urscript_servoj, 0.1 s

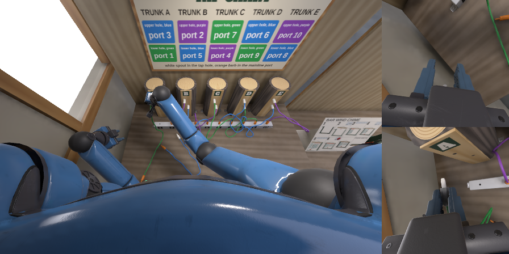R joints -41 32 85 4 -78 47, 570 230 1146, 43 47 -77, 3 -86 -50, 15. L joints 42 -9 141 20 -108 -90, 370 381 1122, 49 1 -87, -74 -53 -42, 36. Torso joints 831. Base. Head 0 62. Camera 95 0 1738, 47 0 -88, 0 -100 0
servoj([-0.7133, 0.5557, 1.4911, 0.0734, -1.3663, 0.8154]) # right
rq_move(215) # right
servoj([0.7400, -0.1496, 2.4554, 0.3529, -1.8860, -1.5668]) # left
rq_move(158) # left
set_torso([0.831])
set_base([0.000, 0.000, 0.0000])
set_head([0.0004, 1.0813])

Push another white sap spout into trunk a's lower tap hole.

servoj([-0.6970, 0.5595, 1.3845, 0.0677, -1.2692, 0.8282]) # right
rq_move(254) # right
